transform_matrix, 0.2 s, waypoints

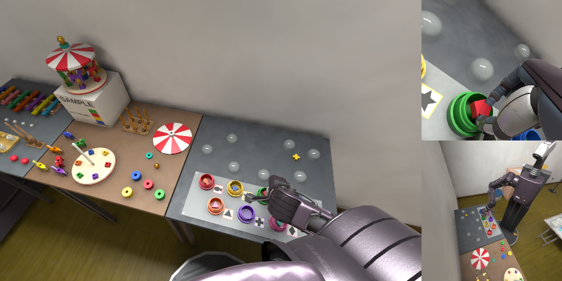R 278 -288 48, 0 0 -100, 77 -64 0, 6, tips 12 26 104, 13 51 105, 6 38 53, -8 35 47, -18 35 43. Base. Head -20 54. Camera 118 -28 679, 55 -20 -81, -34 -94 0
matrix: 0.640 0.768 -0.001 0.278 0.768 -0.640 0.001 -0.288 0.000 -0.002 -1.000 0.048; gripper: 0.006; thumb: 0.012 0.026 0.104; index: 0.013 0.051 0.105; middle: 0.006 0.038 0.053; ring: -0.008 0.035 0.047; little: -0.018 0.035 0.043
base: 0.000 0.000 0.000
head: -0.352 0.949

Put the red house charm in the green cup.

gripper: 0.009; thumb: 0.012 0.023 0.104; index: 0.013 0.054 0.105; little: -0.018 0.034 0.043
head: -0.350 0.947
